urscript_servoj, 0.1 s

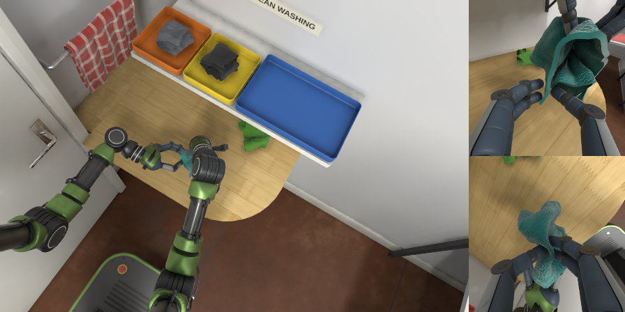R joints -15 18 98 24 -68 151, 631 -11 221, 18 15 -97, -69 -69 -24, 0, tips 0 -7 141, 12 9 145, -12 9 144. L joints 4 10 78 73 -90 12, 618 52 151, 65 -66 -37, -71 -70 0, 11, tips 0 15 145, 12 -13 146, -12 -14 146. Torso joints 708. Base. Camera 273 -217 1284, 37 9 -93, 49 -86 11
servoj([-0.2698, 0.3154, 1.7133, 0.4273, -1.1849, 2.6363]) # right
rq_move(255) # right
set_thumb([0.000, -0.007, 0.141]) # right
set_index([0.012, 0.009, 0.145]) # right
set_middle([-0.012, 0.009, 0.144]) # right
servoj([0.0630, 0.1717, 1.3573, 1.2815, -1.5777, 0.2021]) # left
rq_move(232) # left
set_thumb([0.000, 0.015, 0.145]) # left
set_index([0.012, -0.013, 0.146]) # left
set_middle([-0.012, -0.014, 0.146]) # left
set_torso([0.708])
set_base([0.000, 0.000, 0.0000])

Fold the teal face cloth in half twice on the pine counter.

servoj([-0.2698, 0.3152, 1.7138, 0.4266, -1.1845, 2.6376]) # right
set_thumb([0.000, 0.013, 0.130]) # right
set_index([0.012, -0.009, 0.136]) # right
set_middle([-0.012, -0.009, 0.135]) # right
servoj([0.0573, 0.1644, 1.3670, 1.2819, -1.5726, 0.2058]) # left
rq_move(245) # left
set_thumb([0.000, 0.011, 0.145]) # left
set_index([0.012, -0.009, 0.146]) # left
set_middle([-0.012, -0.010, 0.146]) # left
set_base([0.000, 0.000, -0.0001])
